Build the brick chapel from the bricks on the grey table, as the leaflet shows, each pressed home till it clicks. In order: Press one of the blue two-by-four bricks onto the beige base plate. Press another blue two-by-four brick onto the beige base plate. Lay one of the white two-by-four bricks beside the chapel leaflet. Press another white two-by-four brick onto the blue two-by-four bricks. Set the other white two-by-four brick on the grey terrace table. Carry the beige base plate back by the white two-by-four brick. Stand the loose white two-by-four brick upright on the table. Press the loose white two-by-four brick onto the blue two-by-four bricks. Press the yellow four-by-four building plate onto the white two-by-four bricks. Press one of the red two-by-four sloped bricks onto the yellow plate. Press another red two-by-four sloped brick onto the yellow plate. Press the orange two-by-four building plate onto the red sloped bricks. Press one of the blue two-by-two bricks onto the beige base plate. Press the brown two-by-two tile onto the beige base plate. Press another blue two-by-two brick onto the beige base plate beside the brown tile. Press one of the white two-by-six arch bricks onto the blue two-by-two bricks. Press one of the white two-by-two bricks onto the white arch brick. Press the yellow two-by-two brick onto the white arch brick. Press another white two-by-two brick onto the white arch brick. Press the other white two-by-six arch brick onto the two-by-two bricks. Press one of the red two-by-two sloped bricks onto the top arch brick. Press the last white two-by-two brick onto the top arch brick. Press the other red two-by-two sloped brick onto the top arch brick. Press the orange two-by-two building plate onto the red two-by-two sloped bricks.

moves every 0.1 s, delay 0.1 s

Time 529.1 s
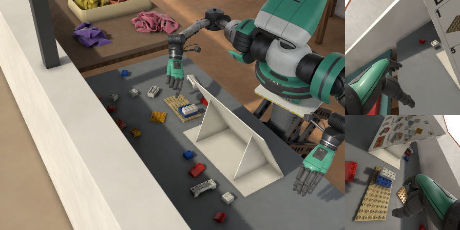C539 R503773633475597497513500401053t515500625i515593626m507543574r490540566l479539560e555733725 L616762485501600500572499570096t515512623i521394624m504394625r487393622l472396602e703754526

R459507542501527518500e534502509
R462510538502524516500e523501505
R467512534503521514500e515500503
R476517525503515510500
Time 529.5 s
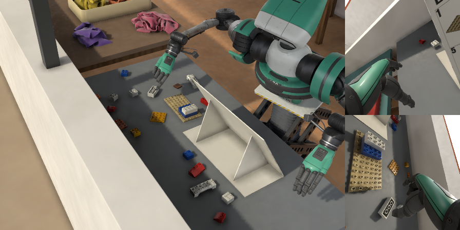C539 R486775650455589510477500403053t515500625i515593626m507543574r490540566l479539560e569735729 L616762485501600500572499570096t515512623i521394624m504394625r487393622l472396602e703755526

R485519515503510507500
R492516506502505504500
R497511502
R500506500
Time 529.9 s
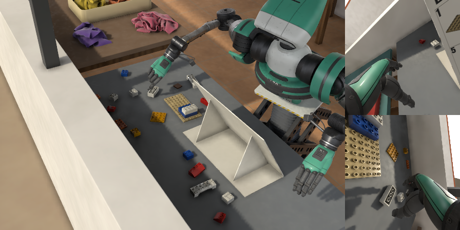C539 R480781656450584519464500407053t515500625i515593626m507543574r490540566l479539560e571735729 L616762485501600500572499570096t515512623i521394624m504394625r487393622l472396602e703755526

hold
hold
hold
R500506500
R501512500
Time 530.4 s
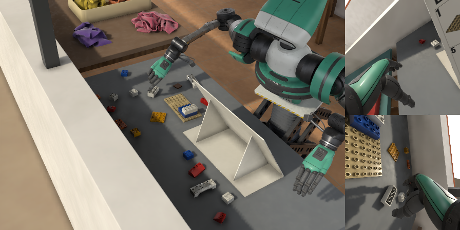C539 R480782656450584519464500407053t515500625i515593626m507543574r490540566l479539560e571735729 L616762485501600500572499570096t515512623i521394624m504394625r487393622l472396602e703755526

R500518500
R500520500
R500519500
R500517500t500502500i500498500
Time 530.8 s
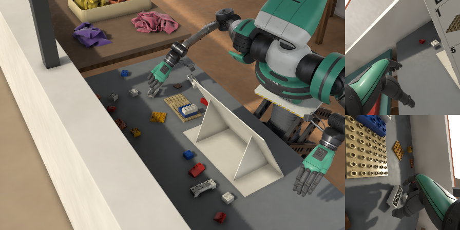C539 R480789656450584519464500407053t515500625i515593626m507543574r490540566l479539560e571736729 L616762485501600500572499570096t515512623i521394624m504394625r487393622l472396602e703755526

R500512500t500504500i500496500
R501508500
Rt500504500i500496500
Rt500504500i500496500
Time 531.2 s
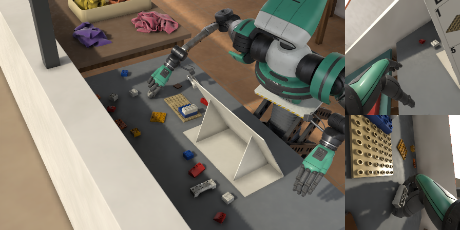C539 R481794656450584519465500407048t515504625i515589626m507543574r490540566l479539560e570736729 L616762485501600500572499570096t515512623i521394624m504394625r487393622l472396602e703755526

Rt500504500i500496500
Rt500504500i500496500
Rt500503500i500496500
Rt500503500i500496500
Ri500497500
Rt500509500i500491500m500500497r500500498l500500498
R500499500t501516499i501484499r500500497l501500497
R500491500499500498500t501517498i501483498m500500497
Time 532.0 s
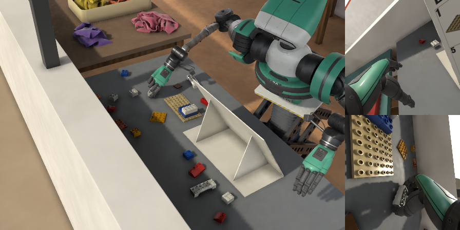C539 R481794656450584519464500407040t515508625i515583626m507543574r490540566l478539560e570736729 L616762485501600500572499570096t515512623i521394624m504394625r487393622l472396602e703755526

R500483501498500495500t501519498i501483498m500500497r500500497l501501497
R499480504496501488500m500500497r500500497e495494500
R498483507493501480500i502483498m500500497l501500498e490496499
R498487508490500473500m500500497r500500497l500500498e482499496
